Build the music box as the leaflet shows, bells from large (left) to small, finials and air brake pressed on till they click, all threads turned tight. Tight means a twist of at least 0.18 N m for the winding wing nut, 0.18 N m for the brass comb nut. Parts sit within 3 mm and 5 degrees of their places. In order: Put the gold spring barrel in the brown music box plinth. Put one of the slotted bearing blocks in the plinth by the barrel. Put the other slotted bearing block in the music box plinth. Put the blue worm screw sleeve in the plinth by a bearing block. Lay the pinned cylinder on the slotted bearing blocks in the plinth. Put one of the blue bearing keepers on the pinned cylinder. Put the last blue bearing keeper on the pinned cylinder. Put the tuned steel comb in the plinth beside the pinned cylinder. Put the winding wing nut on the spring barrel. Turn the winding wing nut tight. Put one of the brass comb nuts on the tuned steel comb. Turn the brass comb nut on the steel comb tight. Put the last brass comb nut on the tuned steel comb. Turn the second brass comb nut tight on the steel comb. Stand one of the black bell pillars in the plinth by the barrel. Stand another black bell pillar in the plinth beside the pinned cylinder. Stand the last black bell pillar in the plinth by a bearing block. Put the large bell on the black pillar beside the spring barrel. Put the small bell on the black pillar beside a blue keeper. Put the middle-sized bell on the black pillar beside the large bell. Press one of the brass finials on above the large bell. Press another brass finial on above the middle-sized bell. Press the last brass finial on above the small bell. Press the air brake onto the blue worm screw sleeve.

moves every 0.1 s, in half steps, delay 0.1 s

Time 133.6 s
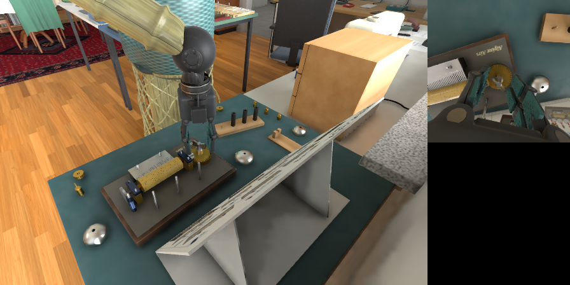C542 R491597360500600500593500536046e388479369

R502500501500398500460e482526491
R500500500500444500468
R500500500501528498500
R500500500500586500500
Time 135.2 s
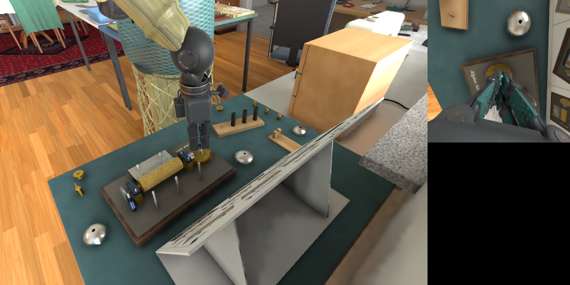C542 R491598360502600500493500400004e411452382

R502498501500610503500
R502498501500608503500
R502498501500610503500e571462541
R502498501500608503500
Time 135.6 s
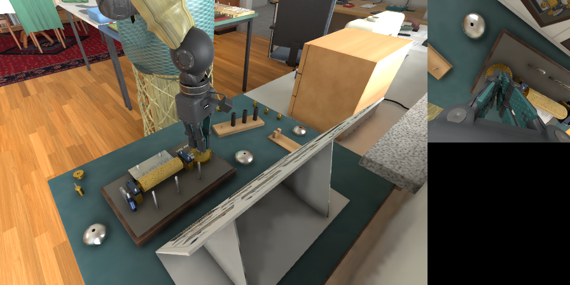C542 R491598360501600500421501439004e426443391

R500498503502608501500
R500498503502608501500
R500498503502608501500e571480541
R503498502502610501500
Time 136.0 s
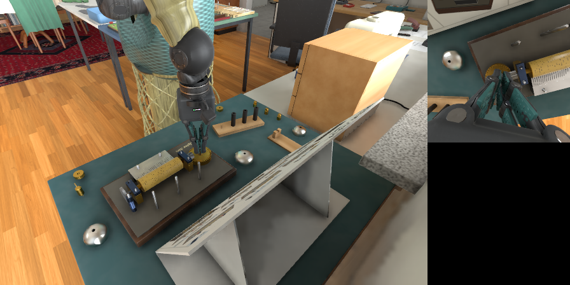C542 R491598360502600499400502507004e442437400

R503498502503610502500e565490539
R503498502503608502500
R502498504502608501500
R503498502502606501500e561498536
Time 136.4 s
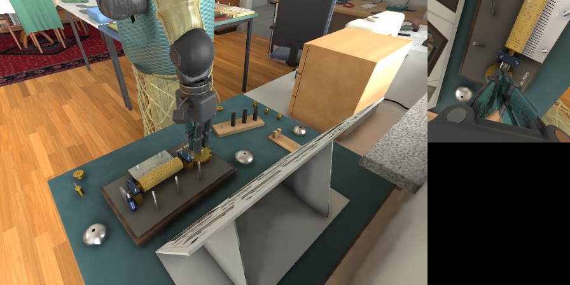C542 R491598360501600499447501585004e456435409

R503498502502602501500
R503498502502598501500e546502529
R503498502502598501500
R503498502503602500500
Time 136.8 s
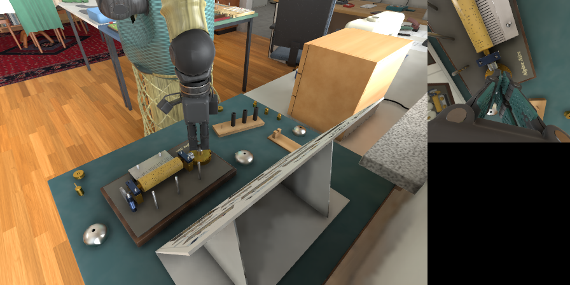C542 R491598360501600499522501598004e467436416

R503498502503570500500
R503498502502526501500
hold
hold
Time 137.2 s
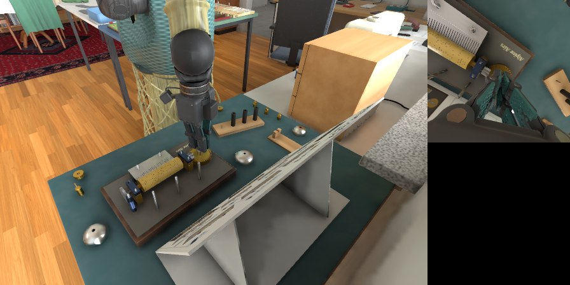C542 R491598360501600499552500585004e473437420

R502500501500500500500
hold
hold
hold
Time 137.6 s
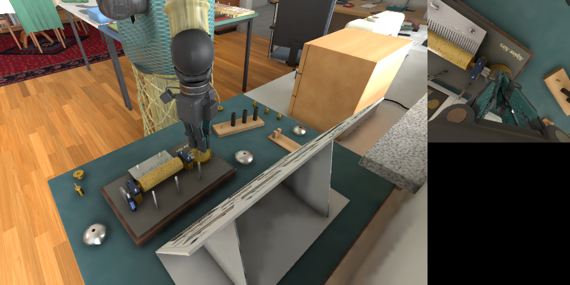C542 R491598360501600499553500585004e473437420

R503498502500452500540
R503498502500408500500
R503498502500396500500
R502500501500394500500e434496458
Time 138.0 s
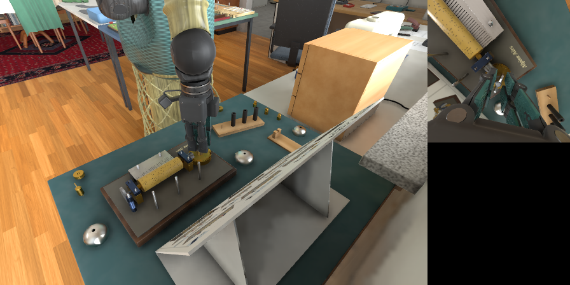C542 R491597360501600499503501600045e466435415

R499500502500396500500
R497500500500398500500
R500500500500398500500
R502500501500398500500e434508458
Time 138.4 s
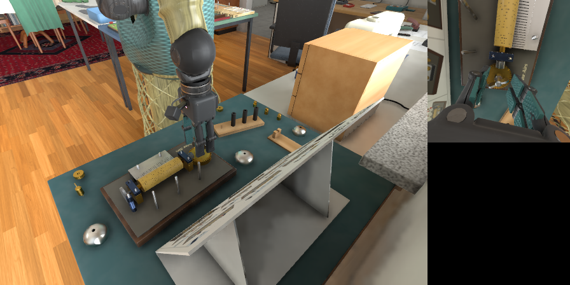C542 R491597360500600500430501572046e452436407

R500500500500400500500
R498500499500400500500
R500498500500398500500
R502498501500398500500
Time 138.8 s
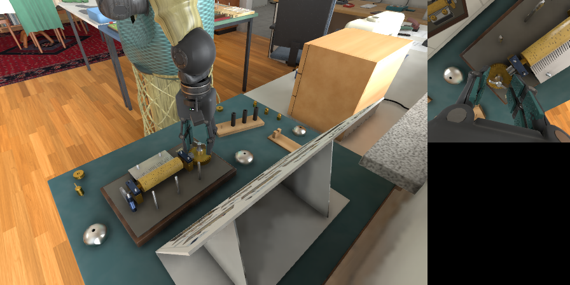C542 R491597360500600500400500501046e438438398

R500500500500400500500e427526455
R498500499500400500460
R498500499501398498460
R500500500500406500460
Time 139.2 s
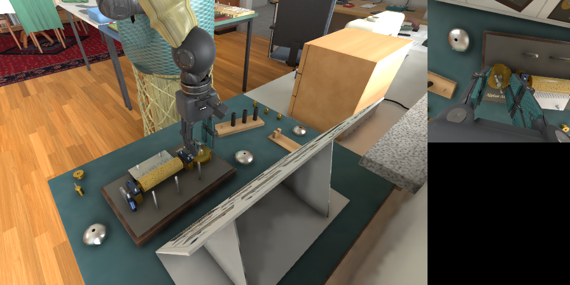C542 R491597360501600500435501424007e422445389

R502500501498442499500
hold
R502500501500498500500
hold
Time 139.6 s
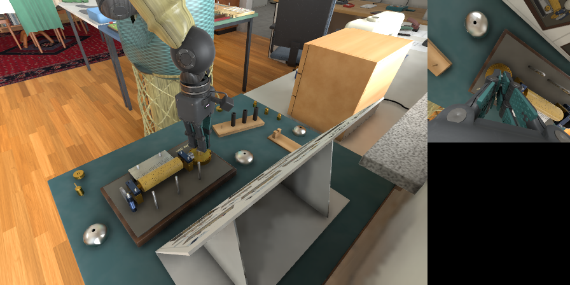C542 R491597360501600499449500414004e418447386

hold
R502500501500546500500e525486514
R502500501500594500500
R502500501500610500500
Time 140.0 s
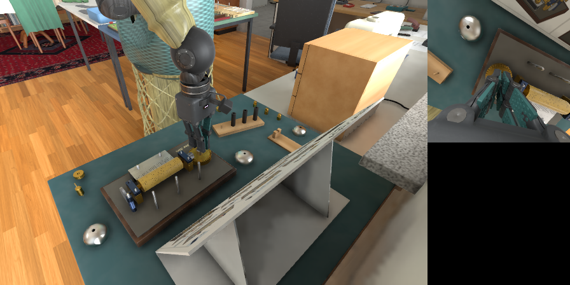C542 R491597360501600500416501446004e424444390

R502500501502610501500
R500500503502608501500e570474543
R500500503502608501500
R500500503500608503500
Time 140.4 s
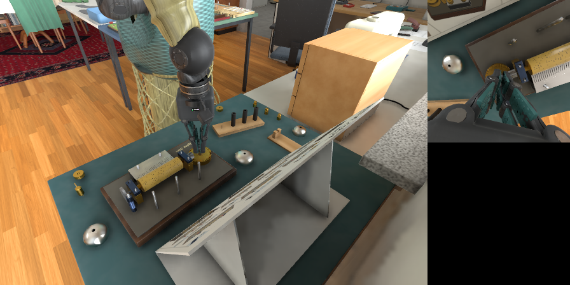C542 R491597360502600500401502516004e439438399

R502500504500608503500e570486540
R503500502502608501500
R503500502502604501500
R503500502502582501500
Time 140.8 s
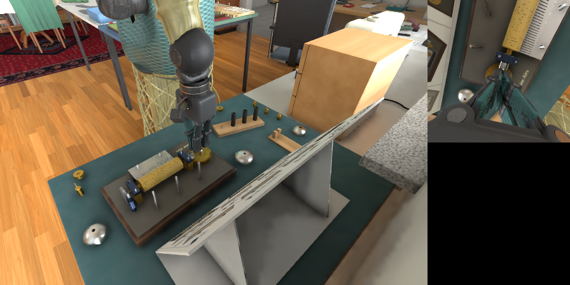C542 R491597360501600499444501583004e454435408

R503500502502558501500
R503500502502546501500
R503500502502544501500
R503500502502544501500
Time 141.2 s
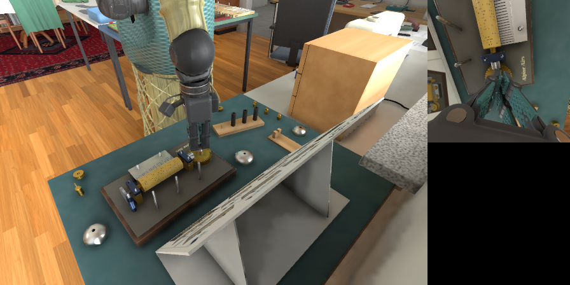C542 R491597360501600499482501598004e461435412

R503500502502542501500
R503500502502532501500
R502500501500490500500
hold
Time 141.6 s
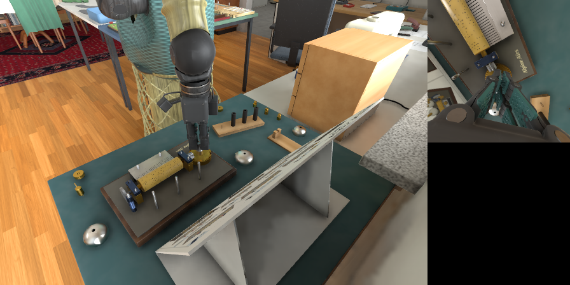C542 R491597360501600499496501600004e464435414

hold
hold
hold
R502500501500506500500
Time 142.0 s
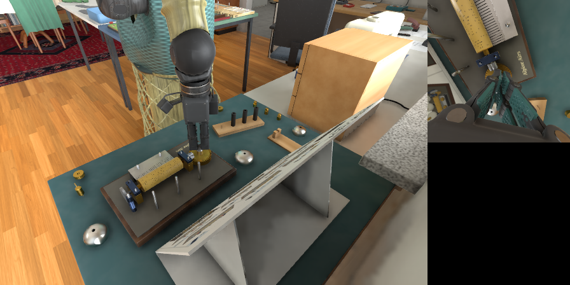C542 R491597360501600499496501600004e464435414

R502500501500516500500
R502500501500520500500
R502500501500522500500
R502500501500522500500
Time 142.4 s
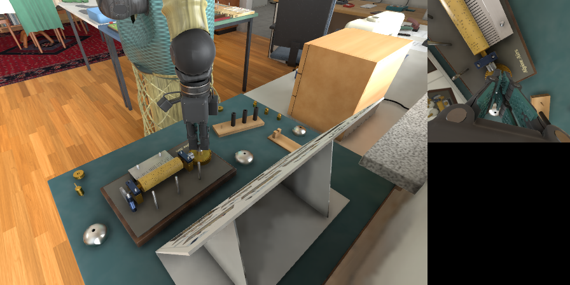C542 R491597360500600499511501599004e467435416

R502500501500520500500
R502500501500514500500
hold
hold
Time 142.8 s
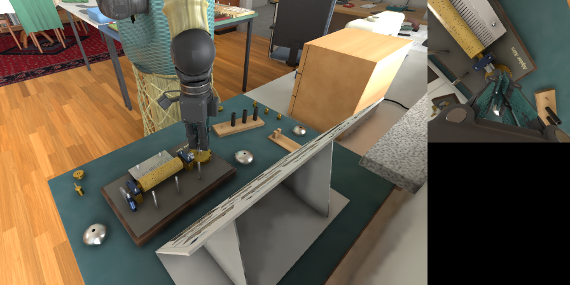C542 R491597360500600499518501598004e468436417

R502500501500500500510
R502500501500500500509
hold
R500500500
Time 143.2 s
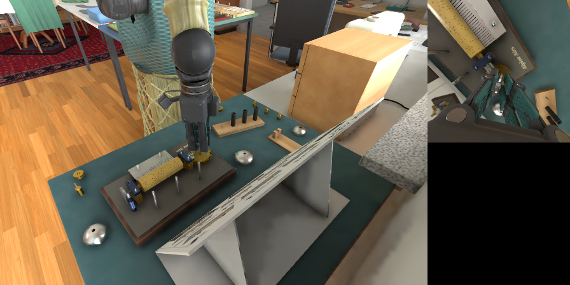C542 R491598360500600499518501598015e468436417

R500496500
R500480500
R497464500500500500533
R487460500500494500500e471474516
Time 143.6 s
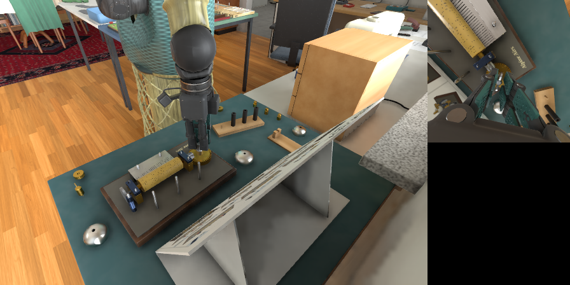C542 R491593360500600499518501598015e467433419

R474466498500486500500
R453480492500476500500
R437492490500468500500
R432498491500464500500
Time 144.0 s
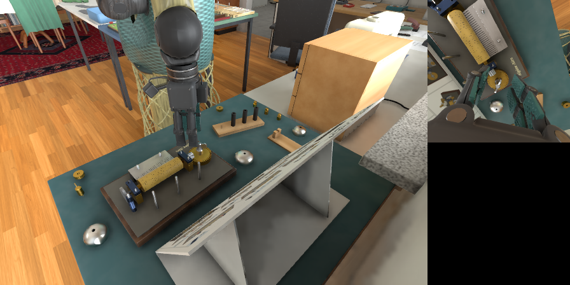C542 R481589359501600499501501600048e456429418

R430500490502462501500
R430500490502462501500
R429500491500462500500
R429500491499464502500e427496480
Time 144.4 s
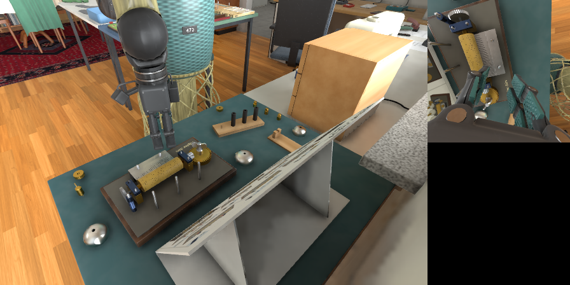C542 R466589356501600500472501596048e440427412

R429500491499464502500e429498481
R432500491499464502500
R430500490500462503500
R430500490502462501500
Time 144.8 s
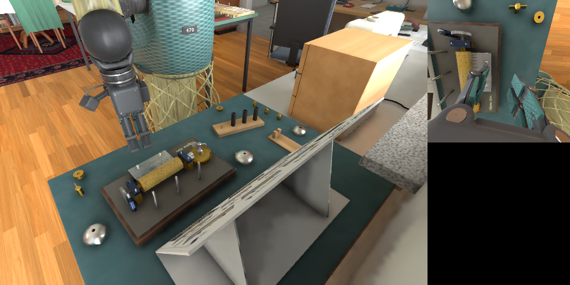C542 R450589354500600499446501584048e424427409

R430500490500464500500
R429500491499464502500
R430500493499464502500e424506495
R432500491500464500500
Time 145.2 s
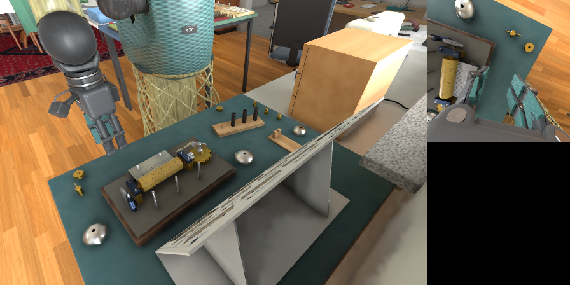C542 R434589352500600499425501566048e406428407

R427502490502462501500
R429508491500462503500
R434518491499464502500
R439542491499468502500
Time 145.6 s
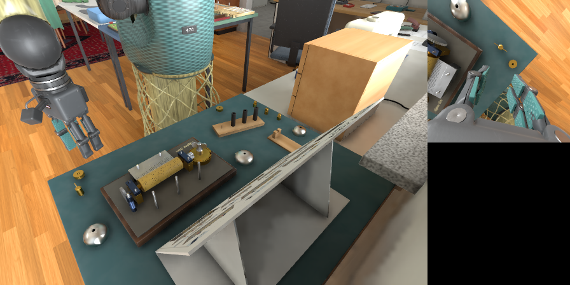C542 R419591350500600500409500541048e389431406

R448564493500474500500e463544459
R468564496500484500500e484542458
R488550499499494502500e509530464
R500532500499498502500
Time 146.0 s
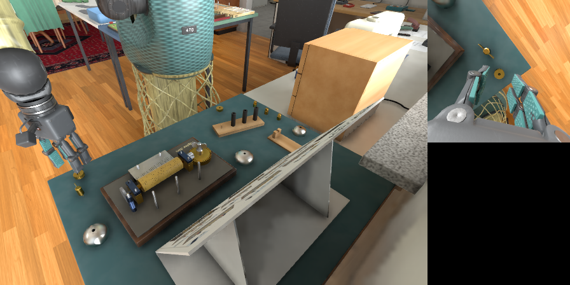C542 R411604349500600500404500529048e384439398

R503518502
R502510501
hold
R502502501
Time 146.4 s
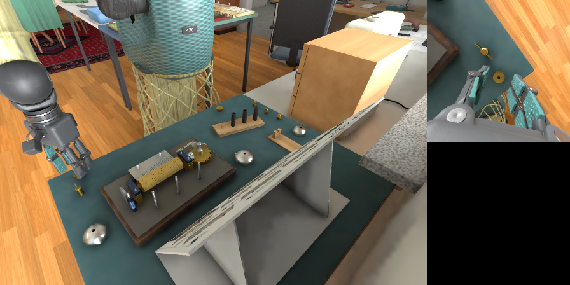C542 R411607349500600500404500529048e385441396

hold
hold
R500498500
R500500500
R501514498
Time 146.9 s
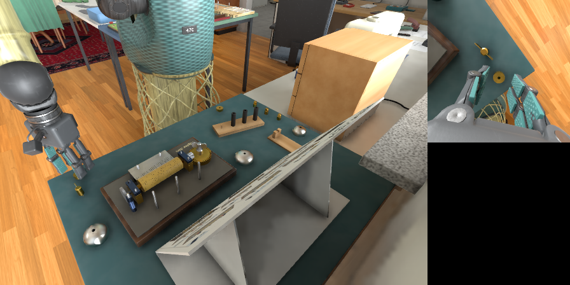C542 R411608349500600500404500529048e386441395

R500526497500502500500
R500526497
R501516498
R502506501
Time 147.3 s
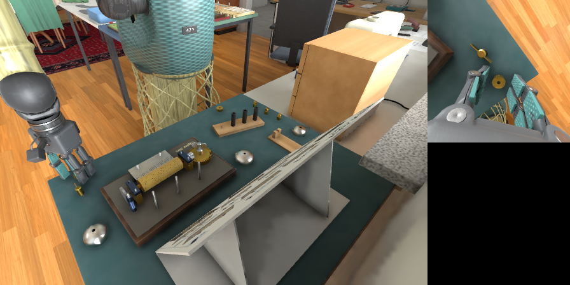C542 R411613349500600500404500530048e388445392

hold
hold
R500498500499500502466
R500498500
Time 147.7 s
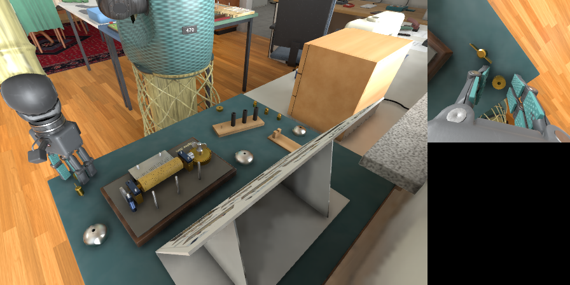C542 R411613349500600500404500530047e389444392

hold
hold
R500500500
hold
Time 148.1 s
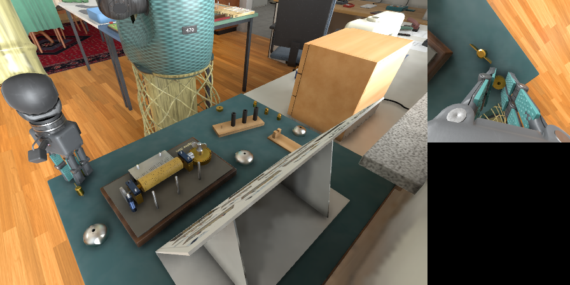C542 R411613349500600499404500530023e389444392

hold
hold
R502480501
R507458500500498500500
R523436500500488500500
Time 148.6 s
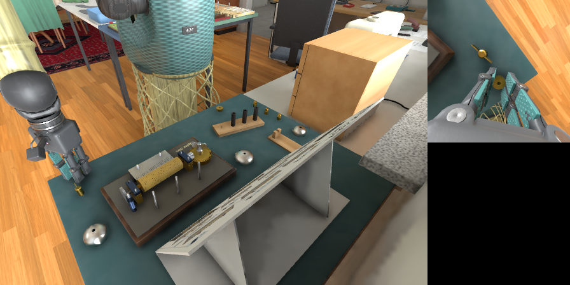C542 R411608348500600499404500529023e388442395

R541426499500478500500e475468544
R556440495500472500500e483478530
R562460494501468498500e497492510
R566476492501466498500e507500498
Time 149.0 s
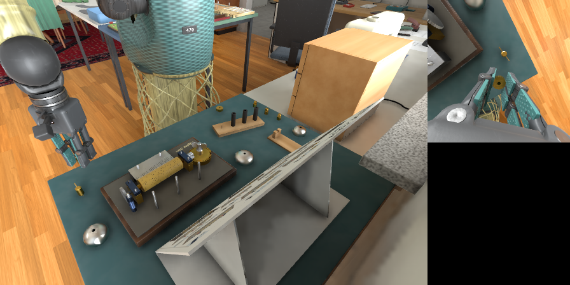C542 R424595347500600499400500506023e386436401

R569484495500464500500e507506490
R569486495500464500500e510508487
R568486493498466499500e510508487
R568486493500466497500e510510487
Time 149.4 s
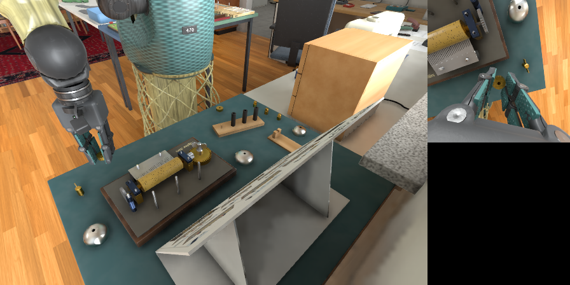C542 R439592346500600499402500479023e389438399

R566488495500466497500e511512486
R564492495498466499500e513514482
R558498496500470500500
R538510496500480500500
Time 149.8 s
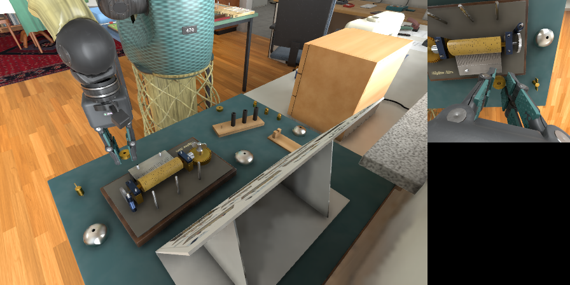C542 R451591345500600499409500458023e393440395

R520522497498490499500
R507520500500496497500
R502512501
R500508500
